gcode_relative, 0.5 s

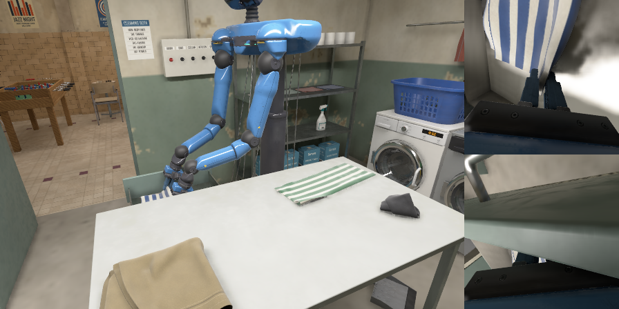R 548 -86 730, 46 -7 -88, -87 12 -47, 16. L 577 123 730, 46 -6 -88, -87 12 -47, 15. Base. Camera 880 1236 1476, -46 -80 -39, -86 51 -3

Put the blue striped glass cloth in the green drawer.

T1 G91 G1 X-15.8 Y2.5 Z1.6 A0.0 B0.0 C0.0 S45.1
T2 G91 G1 X-15.6 Y2.2 Z1.8 A0.0 B0.0 C0.0 S45.2
